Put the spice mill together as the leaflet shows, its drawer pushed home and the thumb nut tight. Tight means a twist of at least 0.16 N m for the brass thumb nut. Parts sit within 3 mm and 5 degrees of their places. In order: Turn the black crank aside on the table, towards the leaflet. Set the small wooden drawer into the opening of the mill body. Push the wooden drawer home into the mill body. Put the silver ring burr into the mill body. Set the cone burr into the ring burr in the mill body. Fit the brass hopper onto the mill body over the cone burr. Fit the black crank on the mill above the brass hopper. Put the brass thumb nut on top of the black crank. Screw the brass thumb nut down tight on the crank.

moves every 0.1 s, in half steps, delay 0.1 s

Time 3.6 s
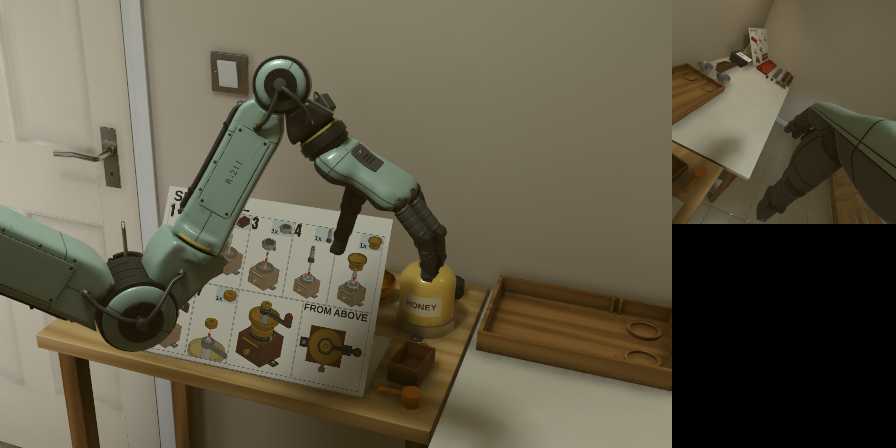C525 R518628497507600503592494460115t519487648i527625649m505626650r484626645e436640481

hold
R500496500
R500486500e500486500
R500474500e499472498
R500462500e499462498
R499452498e503456500
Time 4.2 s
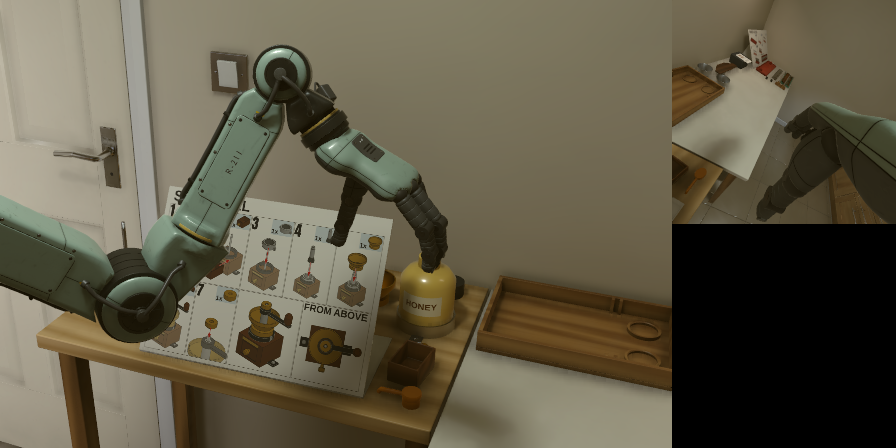C525 R518623497507600503592495460115t519487648i527625649m505626650r484626645e436637481

R499446498e507452502
R500454500e503458500
R500462500e500462500
R498462501e500462500
R498462501e500462500
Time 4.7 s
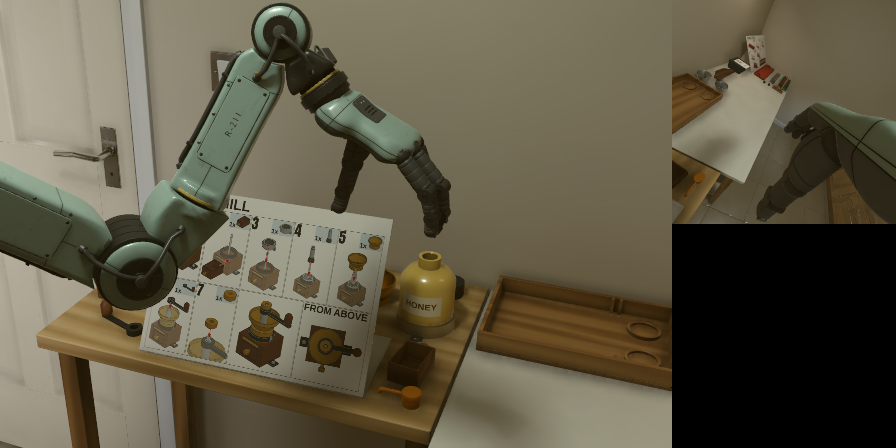C525 R518611497507600503592495460115t519487648i527625649m505626650r484626645e437625482

R500462500e500462500
R500464500e499464498
R500462500e500462500
R500462500e500462500
R500462500e500462500
